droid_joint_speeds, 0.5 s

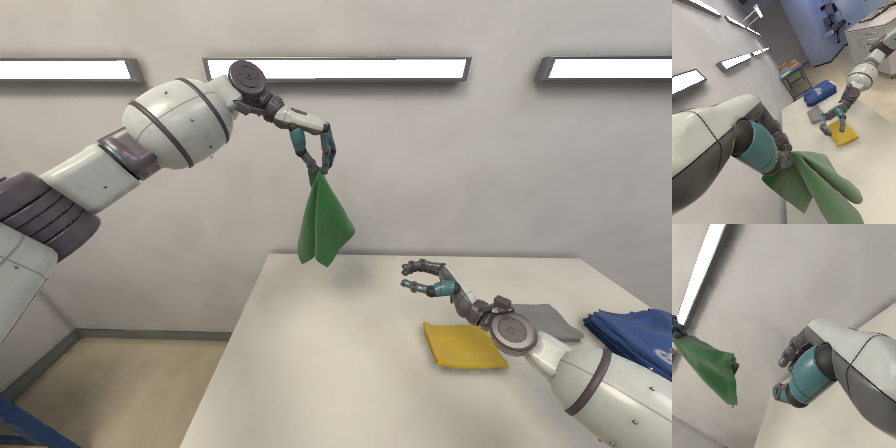R joints 26 62 -28 116 112 1 27, 656 -208 1073, 30 95 -11, 95 -29 10, 33, tips 21 31 153, 30 84 155, 6 85 154. L joints 108 34 -67 75 120 -75 -42, 776 40 1353, 2 -26 -97, -7 96 -26, 0, tips 21 -45 153, 29 -64 155, 10 -64 157. Torso joints 524. Base. Head 0 30. Camera 172 0 1524, 87 0 -50, 0 -100 0

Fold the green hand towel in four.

[0.16, -0.09, -0.18, -0.05, -0.07, 0.03, 0.25, 0.72, 0.000, 0.000, 0.000, 0.000, 0.000, 0.000, 0.000, 0.000, 0.000, -0.01, 0.00, 0.00, 0.00, 0.00, 0.00, 0.00, 1.00, 0.000, 0.000, 0.000, 0.000, 0.000, 0.000, 0.000, 0.000, 0.000, 0.001, 0.000, 0.000, 0.000, 0.00, 0.00]
